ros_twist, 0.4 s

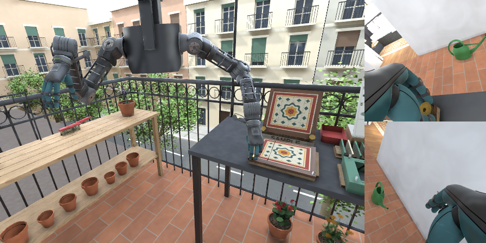R 557 -243 375, 0 0 -100, 100 0 0, 96, tips 15 -12 123, 21 106 124, 4 106 125, -13 107 122. L 424 514 42, -1 1 -100, -100 -2 1, 18, tips 15 -30 124, 24 -61 125, 6 -64 125, -10 -41 58. Base. Camera 1209 273 533, -93 -10 -36, -8 99 -6

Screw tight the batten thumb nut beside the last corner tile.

right_twist: {linear: {x: 0.000, y: 0.000, z: 0.000}, angular: {x: 0.00, y: 0.00, z: 0.00}}
right_gripper: {position: 0.096}
right_thumb: {thumb_x: 0.000, thumb_y: 0.000, thumb_z: 0.000}
right_index: {index_x: 0.000, index_y: 0.000, index_z: 0.000}
right_middle: {middle_x: 0.000, middle_y: 0.000, middle_z: 0.000}
right_ring: {ring_x: 0.000, ring_y: 0.000, ring_z: 0.000}
left_twist: {linear: {x: -0.003, y: 0.006, z: 0.000}, angular: {x: -0.01, y: 0.00, z: -0.90}}
left_gripper: {position: 0.003}
left_thumb: {thumb_x: 0.000, thumb_y: 0.006, thumb_z: 0.004}
left_index: {index_x: 0.003, index_y: -0.006, index_z: 0.003}
left_middle: {middle_x: 0.000, middle_y: -0.001, middle_z: 0.001}
left_ring: {ring_x: 0.000, ring_y: 0.000, ring_z: 0.000}
cmd_vel: {linear: {x: 0.000, y: 0.000}, angular: {z: 0.000}}
